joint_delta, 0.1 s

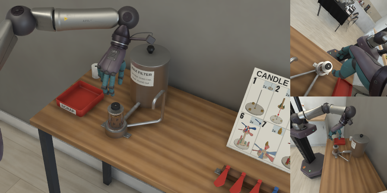R joints -41 74 -86 66 40 109 112, 552 -7 210, 0 0 -100, -81 -59 0, 51, tips 15 14 124, 24 80 126, 6 80 125, -10 40 66, -21 39 60. Torso joints 711. Base. Camera 97 -1059 1133, 37 67 -64, 89 -45 3

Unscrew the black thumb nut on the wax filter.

R500503504503502495501501t500500500i500501500m500500500r500501500l500499500 T491
